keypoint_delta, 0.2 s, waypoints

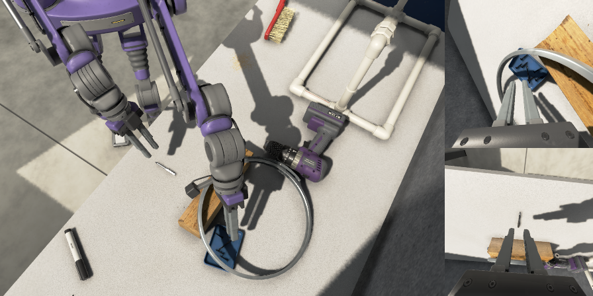R -167 846 417, 42 87 -28, 54 1 84, 20. L 48 856 201, 11 83 -54, -37 54 76, 14. Camera 927, 2 89 45, 100 -3 0

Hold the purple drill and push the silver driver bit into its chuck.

R500500500 L500500500500499500500499500
